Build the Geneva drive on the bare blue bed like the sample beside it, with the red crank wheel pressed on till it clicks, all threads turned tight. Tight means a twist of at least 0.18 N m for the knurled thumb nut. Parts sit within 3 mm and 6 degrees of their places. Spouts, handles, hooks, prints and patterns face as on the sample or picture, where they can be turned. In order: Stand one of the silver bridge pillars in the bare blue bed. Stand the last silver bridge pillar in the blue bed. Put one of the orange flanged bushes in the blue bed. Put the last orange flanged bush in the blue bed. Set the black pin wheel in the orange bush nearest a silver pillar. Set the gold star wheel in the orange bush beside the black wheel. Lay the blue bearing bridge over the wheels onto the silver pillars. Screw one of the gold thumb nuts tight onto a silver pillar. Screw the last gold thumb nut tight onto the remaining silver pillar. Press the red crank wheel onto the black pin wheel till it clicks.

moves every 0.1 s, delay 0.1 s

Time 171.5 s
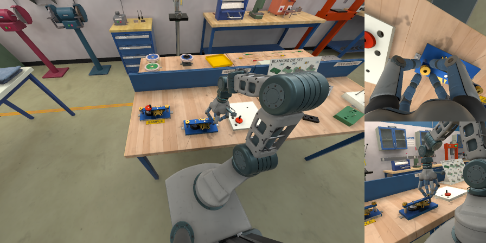C554 R553652368500600500401500514035t500473657i527500657m500527657r473500657e565550307

R499500500500445500500
R500500500500445500500
R500500500500446500500
R500500500500446500500
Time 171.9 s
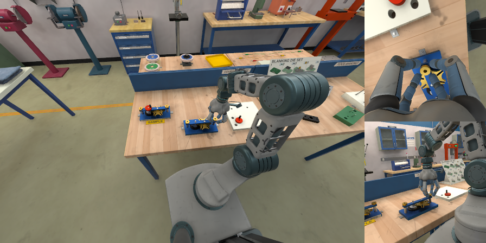C554 R553652368500600500422500438035t500473657i527500657m500527657r473500657e565550307

R500499500500448500500
R500499500500456500500
R500500500500467500500
R500500500500482500500
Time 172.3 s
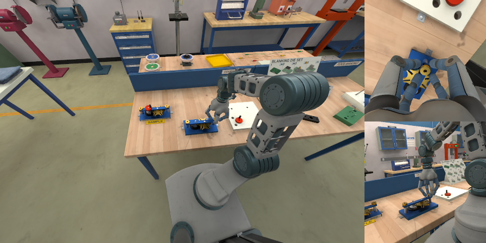C554 R553651368500600500480500402035t500473657i527500657m500527657r473500657e565550307

R500500500500494500500
hold
hold
R500500500500502500500t500505500i496500500m500495500r505500500
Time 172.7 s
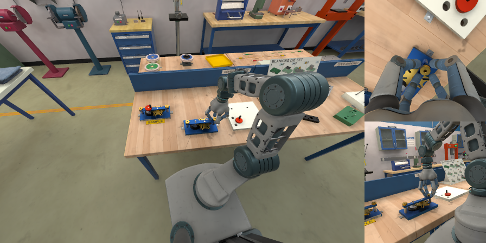C554 R553652368500600500491500400035t500473657i527500657m500527657r473500657e565550307

R500500500500505500500
R500500500500512500500t500505500i496500500m500495500
R500500500500522500500t500505500i496500500m500495500r505500500
R500500500500536500500t500505500i496500500m500495500r505500500
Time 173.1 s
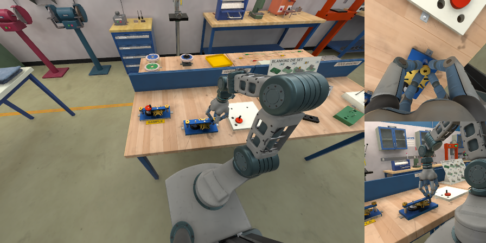C554 R553652368500600500478500402025t500478657i524500657m500522657r478500657e565550307

R500500500500548500500t500500499i496500500m500495500r505500500e502501499
R500500500500554500500t500499500i498500500m500500499r499500500
R500500499500555500500t500505498i494500498m500493497r506500497
R500501500500556500500t500511496i489500494m500487493r513500493
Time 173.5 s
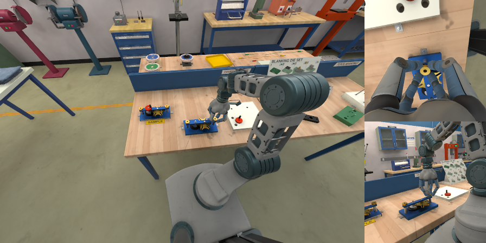C554 R552652368500600500420500440024t500478658i521500658m500521658r479500658e566550308

R500500500500556499500t500513494i484500491m500483491r518500490
R500500500500555500500i485500492r517500491
R500500500500555500500
R500499500500555500500r516500492
